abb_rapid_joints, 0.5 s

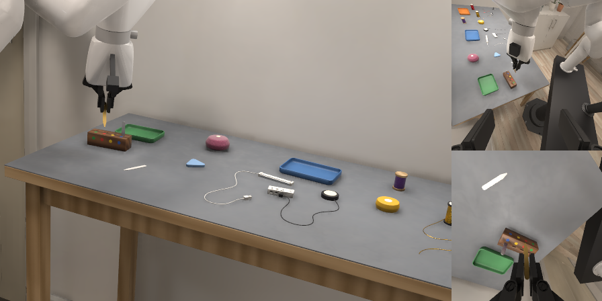R joints 16 42 41 72 160 -68 -29, 439 14 124, -3 16 -99, -99 12 5, 7. L joints -4 -40 -12 142 43 84 -86, 354 240 297, 11 -77 -63, -93 -30 21, 89. Camera 134 -1385 522, 38 86 -33, 92 -37 10
T_ROB_R: MoveAbsJ [15.7,42.2,41.2,72.5,160.0,-68.3,-28.8], vmax, fine, tool0;
T_ROB_R: g_MoveTo 7.3;
T_ROB_L: MoveAbsJ [-3.5,-39.6,-12.0,141.8,43.2,84.4,-86.0], vmax, fine, tool0;
T_ROB_L: g_MoveTo 89.0;

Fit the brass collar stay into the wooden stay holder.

T_ROB_R: MoveAbsJ [1.3,34.2,53.3,91.7,157.1,-47.4,-5.6], vmax, fine, tool0;
T_ROB_R: g_MoveTo 7.8;
